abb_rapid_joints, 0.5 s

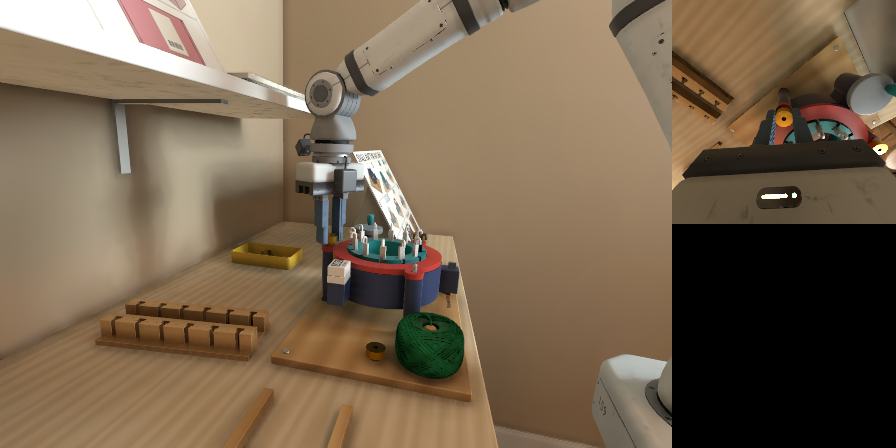R joints 7 23 97 0 60 -160, 585 -62 909, 0 0 -100, -45 -89 0, 23. Torso joints 360. Base. Camera 362 482 1060, 36 -91 -22, -93 -37 3
MoveAbsJ [6.8,22.8,97.0,0.1,60.4,-159.9], vmax, fine, tool0;
g_MoveTo 23.0;
Set_torso [359.5];
Set_base [0.0,0.0,0.0];

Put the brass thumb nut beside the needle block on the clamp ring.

MoveAbsJ [6.8,22.8,97.2,0.3,60.1,-111.3], vmax, fine, tool0;
g_MoveTo 0.0;
